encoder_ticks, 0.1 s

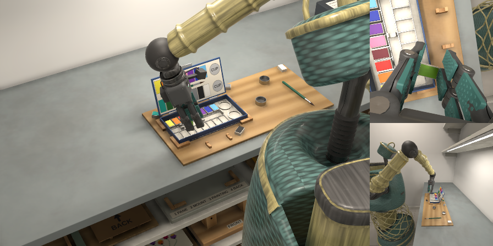R joints 136 -5 59 106 -43 -74 2, 515 169 846, -6 -34 -94, -98 19 0, 29. Torso joints 417. Camera -638 466 1827, 75 -18 -64, -23 -97 -1
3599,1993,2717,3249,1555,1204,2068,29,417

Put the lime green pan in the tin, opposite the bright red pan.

3592,2001,2724,3255,1508,1203,1998,20,417
